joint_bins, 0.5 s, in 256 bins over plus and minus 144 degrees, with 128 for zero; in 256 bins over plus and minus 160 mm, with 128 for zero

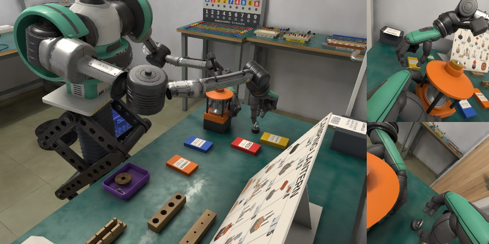R joints 82 10 -81 61 90 -54 -30, 579 94 63, 1 0 -100, 28 96 0, 37, tips 15 21 125, 24 73 126, 6 73 126, -10 40 66, -21 39 60. L joints 7 43 -14 114 84 -46 20, 444 98 59, -17 -82 -55, -98 20 0, 70, tips 15 -5 125, 23 -90 126, 7 -90 124, -10 -43 56, -22 -42 51. Torso joints 236. Base. Camera 616 -802 561, -28 81 -52, 95 32 -1

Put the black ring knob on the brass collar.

124 127 128 125 127 131 125 97 128 128 128 128 128 128 128 128 128 128 128 128 128 128 128 128 128 128 128 128 128 128 148 128 128 128 128 128 128 128 128 128 128 128 128 128 128 128 128 128 128 128
